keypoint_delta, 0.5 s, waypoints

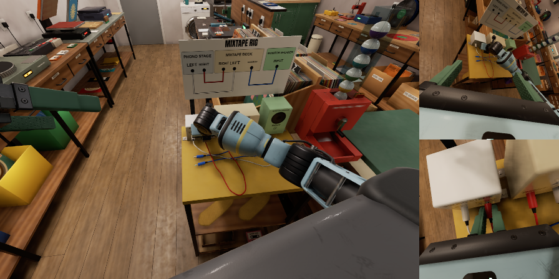R -21 534 562, -6 85 53, 99 0 12, 14. L -213 153 208, 41 56 72, 89 -42 -18, 110. Base. Camera 1403, 0 70 71, 100 0 0

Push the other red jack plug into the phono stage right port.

R499501517513498504486499501 L500500501501500501500500501 B500500500
